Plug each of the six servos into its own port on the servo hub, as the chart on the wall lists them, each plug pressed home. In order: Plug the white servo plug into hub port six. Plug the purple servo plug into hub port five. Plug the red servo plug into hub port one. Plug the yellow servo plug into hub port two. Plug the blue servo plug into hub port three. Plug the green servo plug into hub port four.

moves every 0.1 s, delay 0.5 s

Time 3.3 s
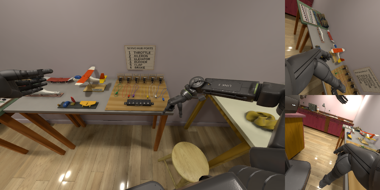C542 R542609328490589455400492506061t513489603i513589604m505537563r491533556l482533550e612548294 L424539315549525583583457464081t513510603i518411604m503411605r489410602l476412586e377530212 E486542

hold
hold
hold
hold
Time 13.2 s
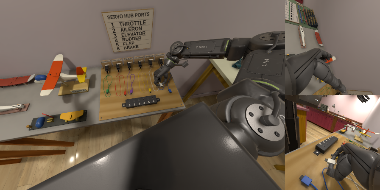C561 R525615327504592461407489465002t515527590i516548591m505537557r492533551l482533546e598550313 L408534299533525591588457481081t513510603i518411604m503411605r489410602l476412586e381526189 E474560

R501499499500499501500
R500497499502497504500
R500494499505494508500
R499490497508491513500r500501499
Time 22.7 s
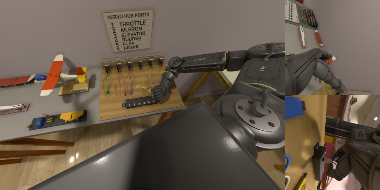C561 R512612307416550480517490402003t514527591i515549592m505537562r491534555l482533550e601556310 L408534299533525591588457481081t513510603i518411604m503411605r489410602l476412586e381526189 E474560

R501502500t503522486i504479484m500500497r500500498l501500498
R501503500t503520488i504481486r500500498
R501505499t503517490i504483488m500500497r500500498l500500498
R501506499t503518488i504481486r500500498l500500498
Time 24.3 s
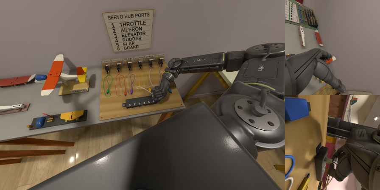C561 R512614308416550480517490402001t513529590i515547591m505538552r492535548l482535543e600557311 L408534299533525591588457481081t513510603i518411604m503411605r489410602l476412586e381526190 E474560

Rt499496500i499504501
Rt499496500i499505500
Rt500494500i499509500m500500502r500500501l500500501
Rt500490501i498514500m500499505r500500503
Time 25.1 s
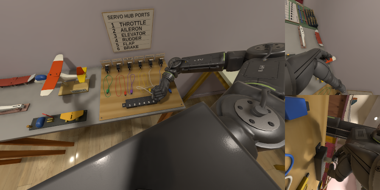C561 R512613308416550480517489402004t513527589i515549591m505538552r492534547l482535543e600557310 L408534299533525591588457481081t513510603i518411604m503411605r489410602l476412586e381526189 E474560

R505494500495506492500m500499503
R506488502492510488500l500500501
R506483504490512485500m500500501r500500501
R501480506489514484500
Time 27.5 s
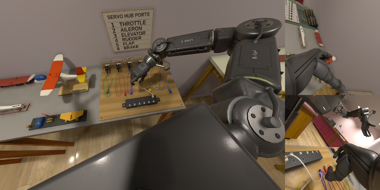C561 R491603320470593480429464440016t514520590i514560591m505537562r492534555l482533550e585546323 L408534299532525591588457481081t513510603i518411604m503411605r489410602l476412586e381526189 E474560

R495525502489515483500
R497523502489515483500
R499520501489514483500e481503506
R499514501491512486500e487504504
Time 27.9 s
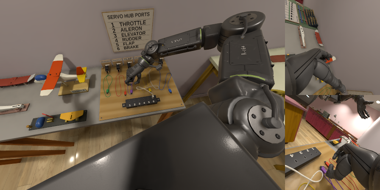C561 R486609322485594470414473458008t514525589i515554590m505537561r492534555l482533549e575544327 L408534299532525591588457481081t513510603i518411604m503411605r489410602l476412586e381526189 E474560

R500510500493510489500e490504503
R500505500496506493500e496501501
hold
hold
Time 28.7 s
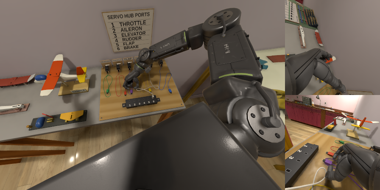C561 R484621323505587451401499488013t514521590i514557591m505537562r492534555l482533550e564545331 L408534299533525591588457481081t513510603i518411604m503411605r489410602l476412586e381526189 E474560

R497508494500501501500
R497509495
R498509496
R499507498500501500500t500503500i500498500
Rt500505500i500496500
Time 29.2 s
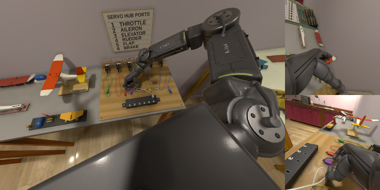C561 R484621323506587451401500489013t514521590i514557591m505537562r492534555l482533550e564545331 L408534299533525591588457481081t513510603i518411604m503411605r489410602l476412586e381526189 E474560

R501503499i500496501
Ri500496501
Ri500501500
Rt500501500i500501500
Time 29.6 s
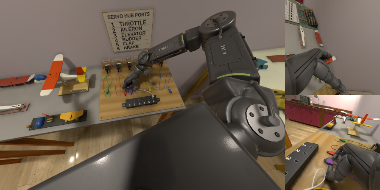C561 R483624322505587450401500490013t514521590i514557591m505537562r492534555l482533550e563546331 L408534299533525591588457481081t513510603i518411604m503411605r489410602l476412586e381526189 E474560

Rt500502500
hold
Rt500502501i500501501
R502498499
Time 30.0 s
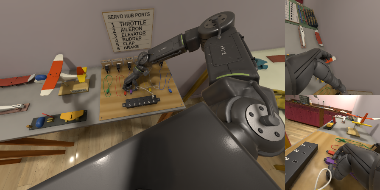C561 R482625322504587451400500490007t514526590i515555591m505537562r492534555l482533550e563547332 L408534299533525591588457481081t513510603i518411604m503411605r489410602l476412586e381526189 E474560

R502493499500499500500
R501486498502497504500
R501479498505493508500t500502499
R501474498508490512500
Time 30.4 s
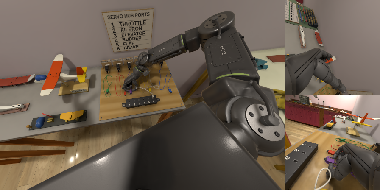C561 R482625322504587451400500490006t515528590i515556591m505537562r492534555l482533550e563547332 L408534299533525591588457481081t513510603i518411604m503411605r489410602l476412586e381526189 E474560

R501473499510488514500t500502500
R501480499508491511500
hold
Rt500502500
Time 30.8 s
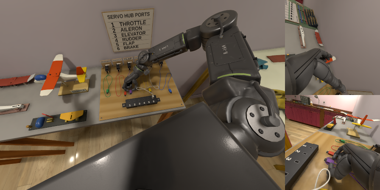C561 R482622321504587451401498489005t515529591i515557592m505537562r492534555l482533550e563546331 L408534299533525591588457481081t513510603i518411604m503411605r489410602l476412586e381526189 E474560

hold
R501499499
Rt500502500
hold
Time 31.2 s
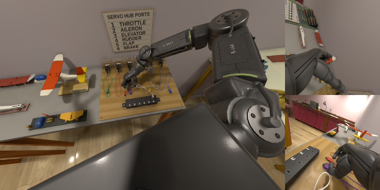C561 R482615322497592460404486477003t515531591i515557592m505537562r492534555l482533550e568544330 L408534299533525591588457481081t513510603i518411604m503411605r489410602l476412586e381526189 E474560

Rt500502500
Rt500502500
Rt500502500
Rt500498499i500499499
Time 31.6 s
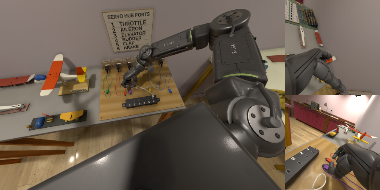C561 R482614322496592461404486476001t515533591i515557592m505537562r492534555l482533550e569544330 L408534299533525591588457481081t513510603i518411604m503411605r489410602l476412586e381526189 E474560

Rt501504496i501493497m500500499r500500499l501500499
Rt500501500i500497500m500500501r499500500l501500500
Ri500496501m500500501r500500501
Rt499500502i500497502r500500501
Ri500496501
Rt500491500i499500500
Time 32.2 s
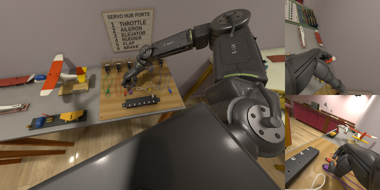C561 R482614322496592461404486476000t515535591i515557591m505537562r492534555l482533550e569544330 L408534299533525591588457481081t513510603i518411604m503411605r489410602l476412586e381526189 E474560

R500501500499499498500t500487500i499505500
R500503500498498497500t500489500
R500506500497497495500
R500509501496496494500m500500499
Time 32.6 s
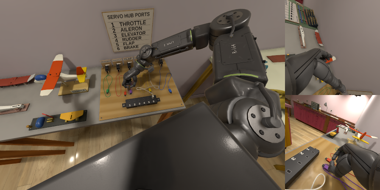C561 R482614322496592461404486476000t515536590i515551592m505537563r492534556l482533550e569544330 L408534299533525591588457481081t513510603i518411604m503411605r489410602l476412586e381526189 E474560

R500510501496495493500
R500511502496495492500
R500510501496495492500
R500510501497495492500
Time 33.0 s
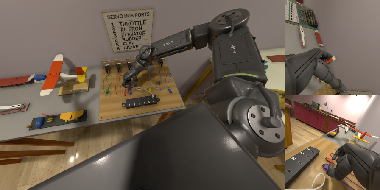C561 R482615322498591460404487475007t515526591i515554592m505537563r492534556l483533550e568544330 L408534299533525591588457481081t513510603i518411604m503411605r489410602l476412586e381526189 E474560

R500508501497496494500
R500506501498497495500
hold
hold
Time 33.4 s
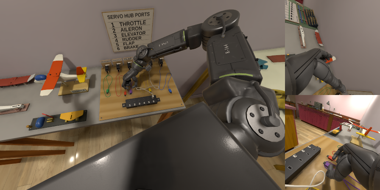C561 R482618322507589456405493471009t515524591i514555592m505537562r492534556l483533550e563546331 L408534299532525591588457481081t513510603i518411604m503411605r489410602l476412586e381526189 E474560

R501500499
hold
hold
hold
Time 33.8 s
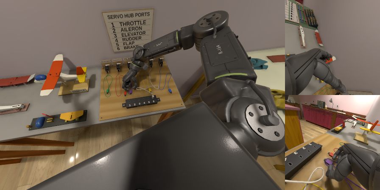C561 R483621323516587453406499467009t515524591i514555592m505537562r492534556l483533550e557547333 L408534299532525591588457481081t513510603i518411604m503411605r489410602l476412586e381526189 E474560

R501500498500505500500
R500500496500510500500
R501502495500516500500
R501503494500519500500
R501505496500522500500
R501506497500522500500
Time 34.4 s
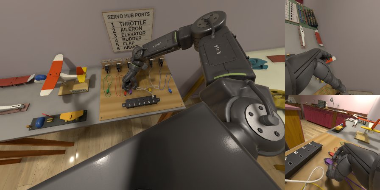C561 R483621323517586453406500466009t515524591i514555592m505537562r492534556l483533550e556547333 L408534299533525591588457481081t513510603i518411604m503411605r489410602l476412586e381526189 E474560

R501505499500519500500
R501504499500515500500
R501503499
R501504499
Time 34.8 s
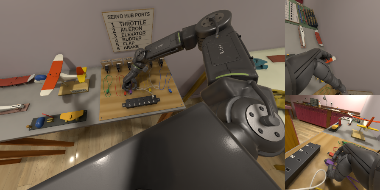C561 R482622321510586451402500480009t515524591i514555592m505537562r492534556l483533550e560546332 L408534299533525591588457481081t513510603i518411604m503411605r489410602l476412586e381526189 E474560

hold
hold
hold
Rt500505500i501495500
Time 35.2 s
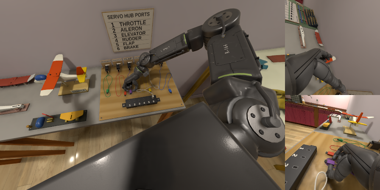C561 R482624321499586450400501502009t515524591i514555592m505537562r492534556l483533550e565545331 L408534299533525591588457481081t513510603i518411604m503411605r489410602l476412586e381526189 E474560

R501502499500500500500
hold
Ri500495500
Ri499500500
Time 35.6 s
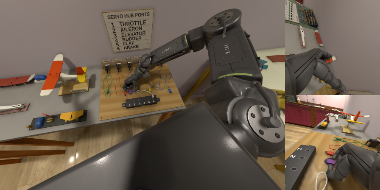C561 R482625321497586450400500506009t515524591i515555591m505537562r492534556l483533550e565545331 L408534299533525591588457481081t513510603i518411604m503411605r489410602l476412586e381526189 E474560

Rt500500499i500498499
Rt501507496i502491496m500500498r500500498l500500498
Rt502512493i503486493m500500497
Rt501514492i502486492r500500497l500500498
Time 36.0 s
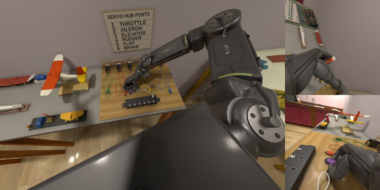C561 R482625321497586450400500506004t515527591i515552591m505537562r492534556l483533550e566545331 L408534299533525591588457481081t513510603i518411604m503411605r489410602l476412586e381526189 E474560

R502502499i503486493m500500497l501500498
Rr500500498
Rm500500497r500500498l500500498
Rt501514492r500500498l500500498
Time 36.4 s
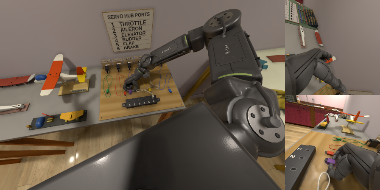C561 R482625321497586450400500506003t515528590i515551591m505537562r492534555l482533550e565545331 L408534299533525591588457481081t513510603i518411604m503411605r489410602l476412586e381526189 E474560

hold
Ri503486492m500500498r500500498l500500498
hold
R502501499
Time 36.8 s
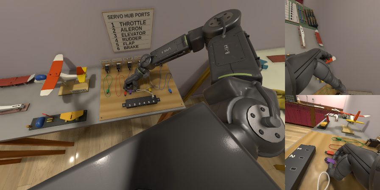C561 R482625321497586450400500506002t516528590i515550591m505537558r492534553l483533547e565545331 L408534299533525591588457481081t513510603i518411604m503411605r489410602l476412586e381526189 E474560

R502497499t500515492m500501498r500501498l500501499
R502492499501499501500
R501485499503496504500
R501479499506493507500t499511495i502489495r500501499l500501499
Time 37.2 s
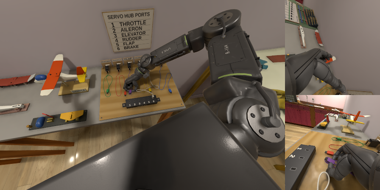C561 R482625321497586450400500506002t517528590i515549591m505537555r492533550l482533545e566545331 L408534299533525591588457481081t513510603i518411604m503411605r489410602l476412586e381526189 E474560

R501474499509490511500t498507497i501493497
R501474499510488512500t499507497
R500480499508490510500r499501499
R501489499
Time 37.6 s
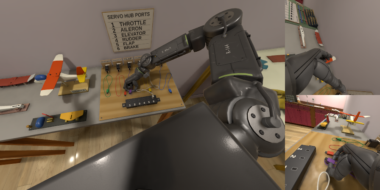C561 R482624321497587450400500506002t517528590i515549591m505538553r492534548l482534544e566545331 L408534299533525591588457481081t513510603i518411604m503411605r489410602l476412586e381526189 E474560

hold
hold
hold
R500497499502497504500
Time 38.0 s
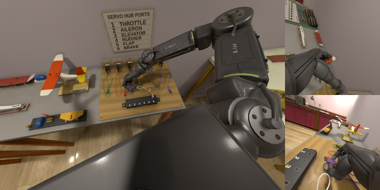C561 R482616321492590458401488494003t515528591i515549592m505538553r492535547l482535543e570543329 L408534299533525591588457481081t513510603i518411604m503411605r489410602l476412586e381526189 E474560

R501494499505494507500
R503490498509490511500
R506487496511488513500
R509485495513486515500
R511485494513486516500
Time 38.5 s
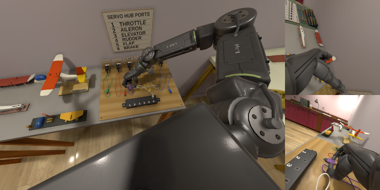C561 R482614321490591460402485490003t515528591i515549592m505538553r491536547l482535543e572543329 L408534299533525591588457481081t513510603i518411604m503411605r489410602l476412586e381526189 E474560

R513487493513485516500
R515488492513485516500
R516490492513485516500
R517492491513486516500
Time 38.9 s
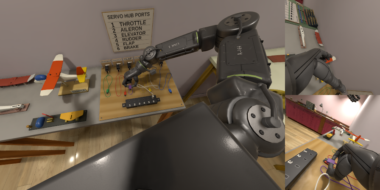C561 R482612321485593466405477480003t515528591i515549592m505538553r491536547l482535543e575545327 L408534299533525591588457481081t513510603i518411604m503411605r489410602l476412586e381526189 E474560

R517494491513485516500
R517495490513485516500
R518496490513485516500
R518497490513486516500
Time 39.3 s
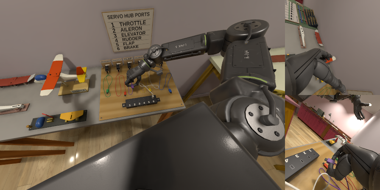C561 R485608320473593476415465461003t515528591i515549592m505538553r491536547l482535543e583549324 L408534299533525591588457481081t513510603i518411604m503411605r489410602l476412586e381526189 E474560

R518499491513486516500
R518500490513485516500
R518501490513485516500
R517502490513485515500
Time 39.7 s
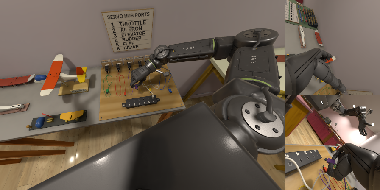C561 R490605317459590485430458442003t515528591i515549592m505538553r491536547l482535543e590552319 L408534299533525591588457481081t513510603i518411604m503411605r489410602l476412586e381526189 E474560

R517504490513486515500
R516505489514485515500
R516507489514485516500
R515508489513485516500
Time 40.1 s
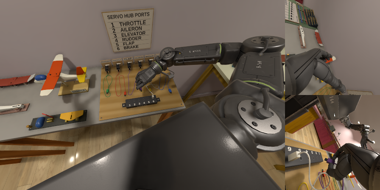C561 R495604315445583490448457426003t515528591i515549592m505538553r491536547l482535543e596555315 L408534299533525591588457481081t513510603i518411604m503411605r489410602l476412586e381526189 E474560

R513510490513485516500
R511511491513486516500
R508512492513486516500
R506511493513486515500
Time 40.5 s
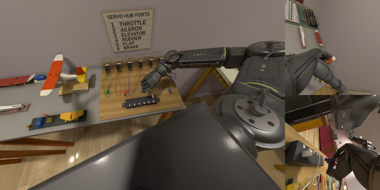C561 R501605312433574492469462413003t515528591i515549592m505538553r491536547l482535543e599556311 L408534299533525591588457481081t513510603i518411604m503411605r489410602l476412586e381526189 E474560

R504510494514485515500
R502508496513485515500
R501507497511488513500
R500504498509491510500
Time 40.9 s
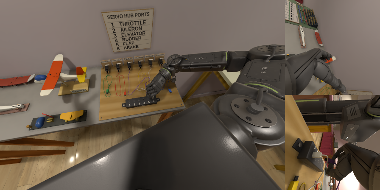C561 R505608308422562490491472405003t515528591i515549592m505538553r491536547l482535543e601558309 L408534299533525591588457481081t513510603i518411604m503411605r489410602l476412586e381526189 E474560

R500502498506494506500
R501501498503497503500
R501500499
hold
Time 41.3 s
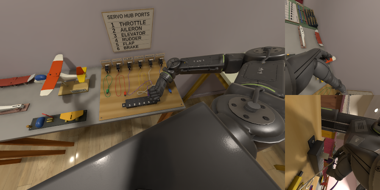C561 R506611306414549484510486401003t515528591i515549592m505538553r491536547l482535543e600560310 L408534299533525591588457481081t513510603i518411604m503411605r489410602l476412586e381526189 E474560

hold
hold
hold
hold
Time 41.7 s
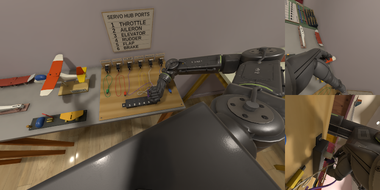C561 R506612306412542481519496402003t515528591i515549592m505538553r491536547l482535543e599561310 L408534299533525591588457481081t513510603i518411604m503411605r489410602l476412586e381526189 E474560

R499500499502500500500
R498501499503499500500
R498503499
R499504499
R500504499
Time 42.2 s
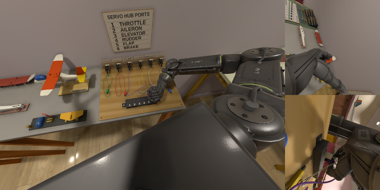C561 R506612306411542481519496402003t515528591i515549592m505538553r491536547l482535543e599561310 L408534299533525591588457481081t513510603i518411604m503411605r489410602l476412586e381526189 E474560

R500503499e499498502
R500502499t500508496i502492496e498499502
Rt500507496e498499502
Rt500508496
